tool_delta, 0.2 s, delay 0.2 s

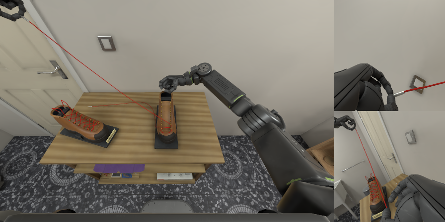R -19 379 436, -64 43 -63, -70 0 71, 6, tips 15 26 90, 15 53 92, 5 36 62, -8 34 55, -18 33 50. L -488 115 513, 1 83 56, -52 48 -71, 0, tips 15 -32 91, 17 -44 92, 5 -37 54, -9 -35 48, -18 -34 44. Base. Head 0 50. Camera 713, 0 77 64, 100 0 0

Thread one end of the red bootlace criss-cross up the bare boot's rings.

R500500500t500500500i500500501m500500500l500500500 L525497507499495504500t501496497i500505497m500500500r500500500l500500500 B500500500 E500500
